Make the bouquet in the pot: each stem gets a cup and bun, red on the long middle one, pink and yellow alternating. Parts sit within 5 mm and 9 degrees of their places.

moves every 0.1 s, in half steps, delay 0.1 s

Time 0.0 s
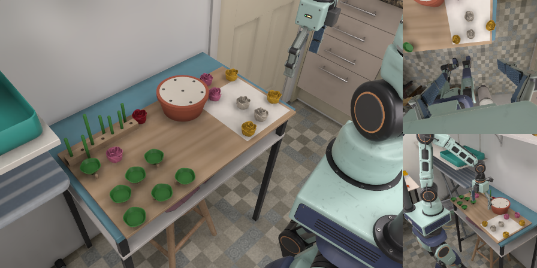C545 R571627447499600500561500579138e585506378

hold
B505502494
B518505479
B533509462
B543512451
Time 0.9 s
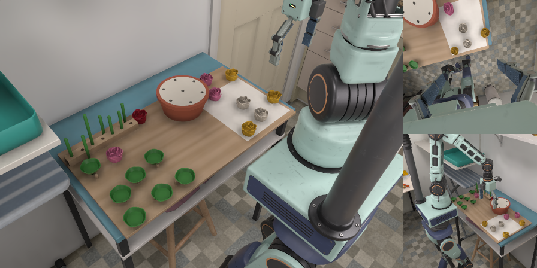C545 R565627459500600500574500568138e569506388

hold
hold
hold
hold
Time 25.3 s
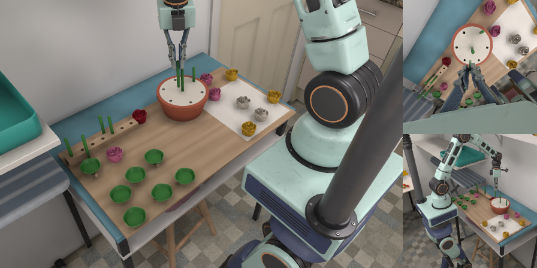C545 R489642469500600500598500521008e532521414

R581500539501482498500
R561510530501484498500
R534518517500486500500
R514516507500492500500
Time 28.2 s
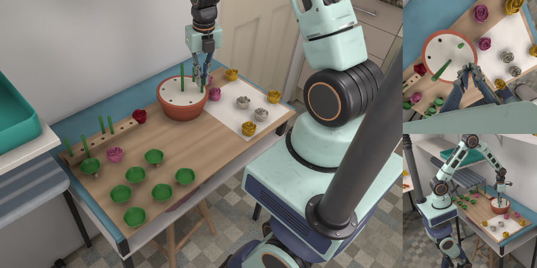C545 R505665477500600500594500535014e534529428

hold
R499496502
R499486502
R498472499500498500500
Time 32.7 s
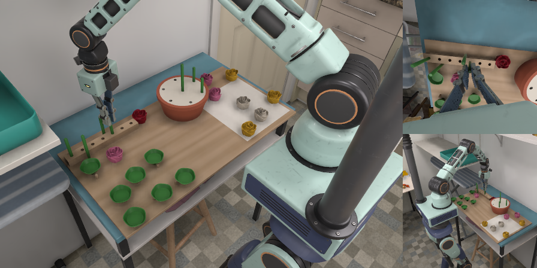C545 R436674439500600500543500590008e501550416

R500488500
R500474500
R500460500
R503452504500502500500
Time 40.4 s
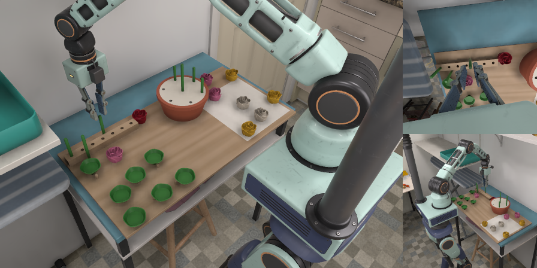C545 R429667439500600500561500580020e498551413

R500526500e497514510
R500514500
hold
hold
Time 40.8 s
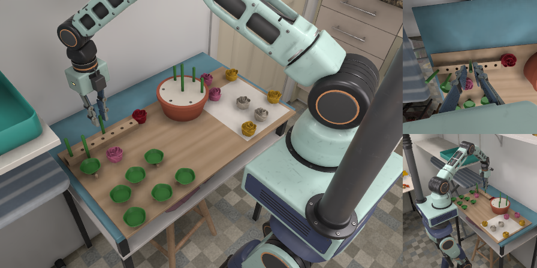C545 R429674439500600500561500580020e497555414

R500500500500500500480
hold
hold
hold
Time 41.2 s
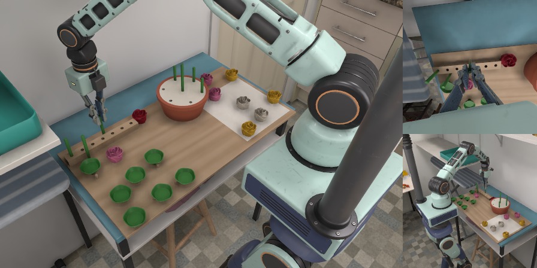C545 R429674439500600500561500580009e497555414

hold
hold
R502498501
R502488501
R500474500
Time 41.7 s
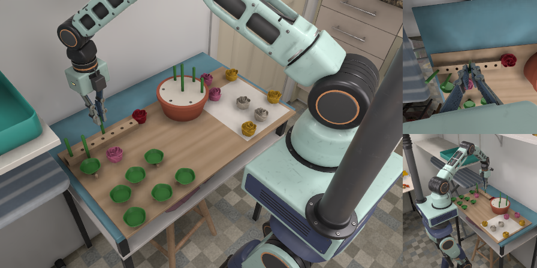C545 R429674439500600500561500580008e497555414

R500460500
R504452502
R521448508
R541446516
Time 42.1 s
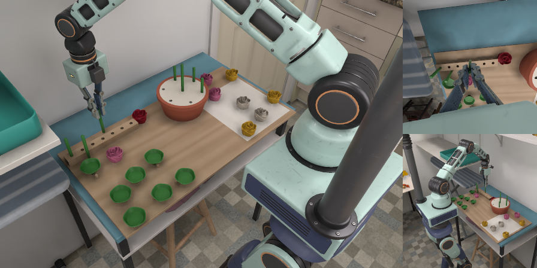C545 R429666440500600500561500580008e499550413

R565446523
R580448528
R587452531
R591458533
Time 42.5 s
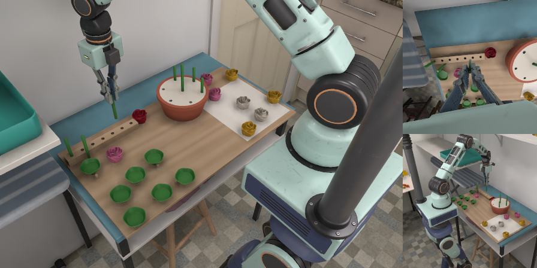C545 R442654444499600500561500580008e510537414

R593462532
R595466533
R597470534
R596474536
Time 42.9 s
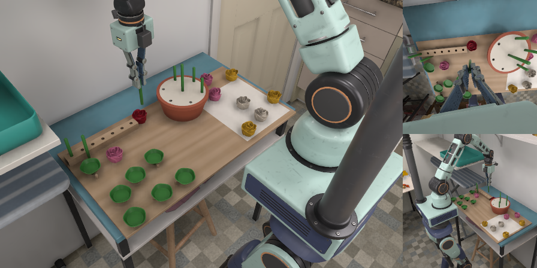C545 R462646451499600500561500580008e524526414

R596478536
R597484534
R590496530
R576506526
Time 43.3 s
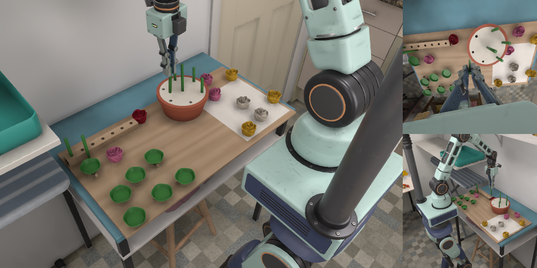C545 R481641458499600500560500580008e537519413

R551514518
R526516510
R510512503
R502506501
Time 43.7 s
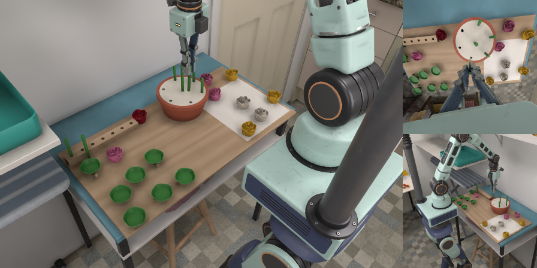C545 R495643463500600500560500580008e541517414

hold
hold
R502510501
R504522500
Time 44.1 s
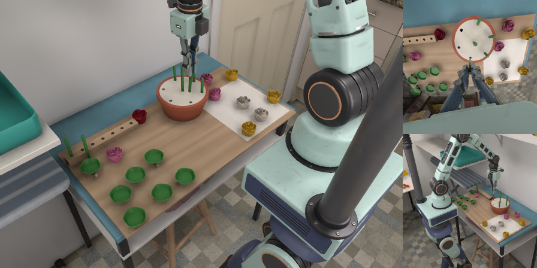C545 R496644463500600500561500580008e541518415

R504534500
R504538500
R503534499
R500526500
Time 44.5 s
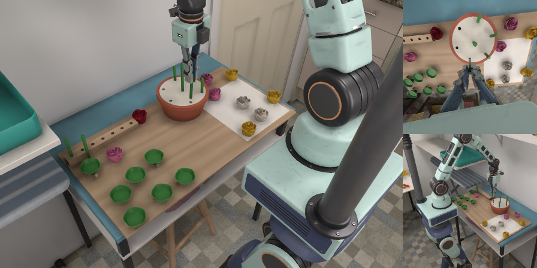C545 R497652463500600500561500580008e539520418

R500520500
R500520500
R500524500
R500530500
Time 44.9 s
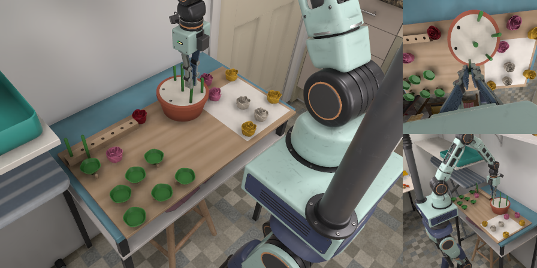C545 R497656464500600500561500580008e537522420

R500538500
R501542498
R501540498
R502536496
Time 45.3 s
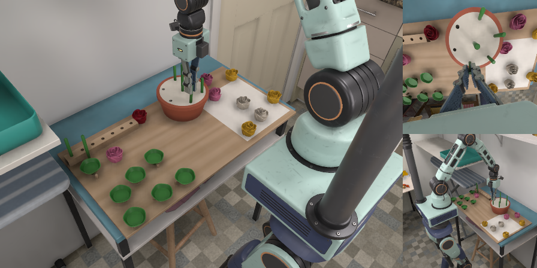C545 R496662464500600500561500579008e535525423

R504528497
hold
hold
R504508495
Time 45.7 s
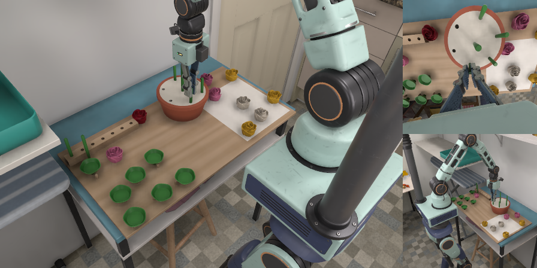C545 R496665464500600501561500580008e534526424

R504504495498500499512
hold
R502502496
hold
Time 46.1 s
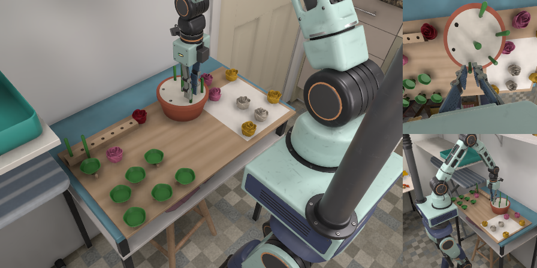C545 R497665463500600500561500579019e534527424

R499496502
R499486502
R500472500
R498460499
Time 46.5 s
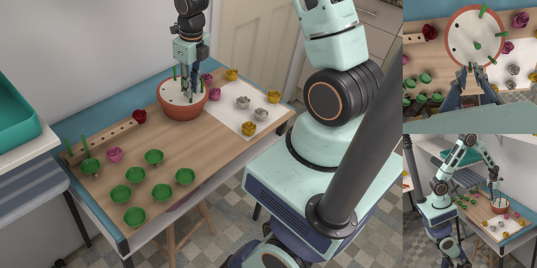C545 R497663464500600500561500580020e534526424

R495452497
R478454487
R455460474
R431470460
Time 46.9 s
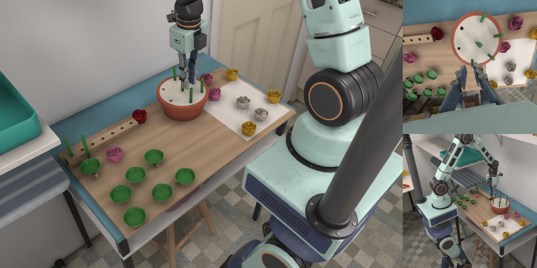C545 R493653461500600500561500580020e537521419

R415482450
R406490445500502500500
R406496445
R406500445
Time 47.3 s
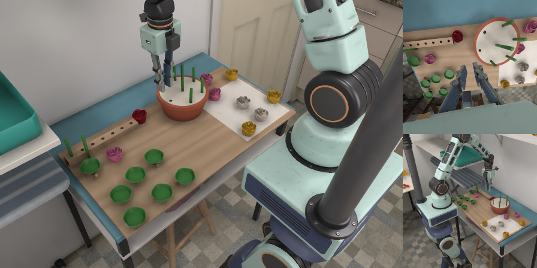C545 R475649450500600500561500579020e530522413

R406504445
R406508445
R406512445
R408514446500502500500
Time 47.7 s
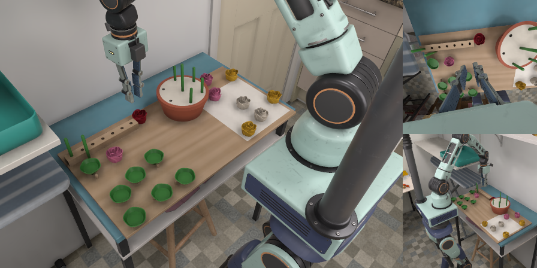C545 R455650438501600500561500579020e519527410

R408516446
R408522446
R410526447501500503500
R417534451
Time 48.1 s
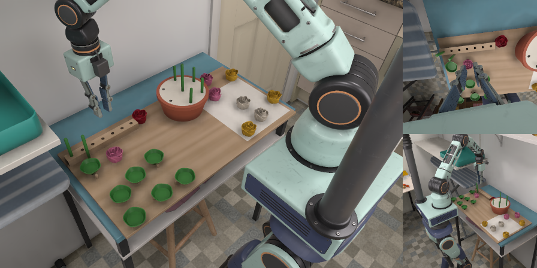C545 R434654426501600500562499578020e506536406

R431538460501502503500
R455536474
R478528487
R493514496
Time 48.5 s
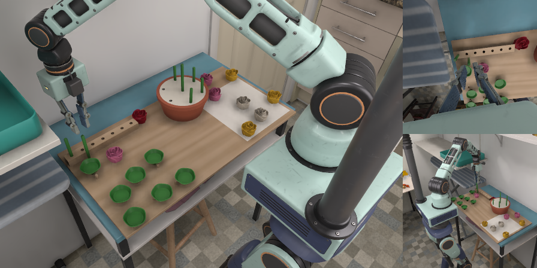C545 R422662419501600500563499578020e496548402

R497504501
hold
hold
R502510501
R502522501
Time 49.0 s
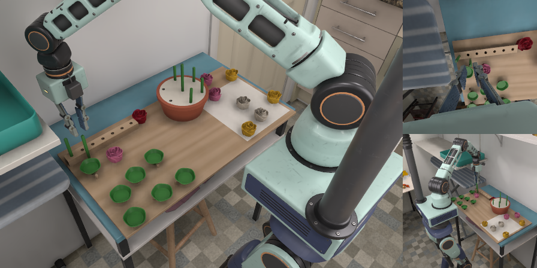C545 R421663419500600500563500578020e495549402

R500536500
R500542500
R500538500
R500528500
